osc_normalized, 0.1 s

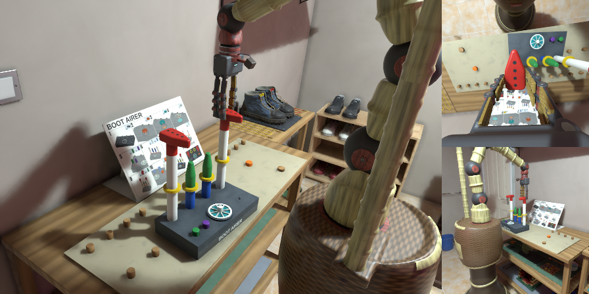R 490 -20 360, 0 -1 -100, 2 100 -1, 49. Camera -84 816 741, 51 -73 -45, -80 -60 6

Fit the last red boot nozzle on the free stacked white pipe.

[0.000, 0.000, 0.000, 0.000, 0.000, 0.000, 0.09]
